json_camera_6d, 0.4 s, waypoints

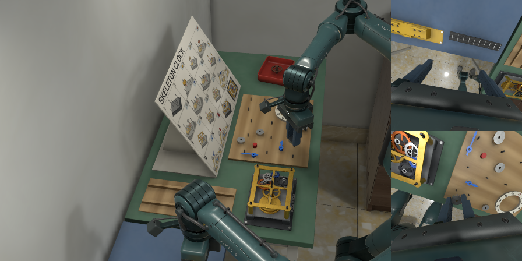R 273 20 1503, 7 72 69, -39 -61 69, 22. L 13 279 1123, 6 73 68, 22 -67 70, 110. Base. Camera 1139, -7 -73 -68
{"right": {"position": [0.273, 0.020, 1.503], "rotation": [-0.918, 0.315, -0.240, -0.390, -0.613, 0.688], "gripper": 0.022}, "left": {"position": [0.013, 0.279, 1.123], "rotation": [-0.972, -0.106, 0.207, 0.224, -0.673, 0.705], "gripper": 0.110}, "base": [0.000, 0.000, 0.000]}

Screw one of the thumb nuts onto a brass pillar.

{"right": {"position": [0.257, 0.063, 1.434], "rotation": [-0.680, 0.532, -0.504, -0.730, -0.430, 0.531], "gripper": 0.000}, "left": {"position": [0.013, 0.279, 1.123], "rotation": [-0.972, -0.106, 0.207, 0.224, -0.673, 0.705], "gripper": 0.110}, "base": [0.000, 0.000, 0.000]}
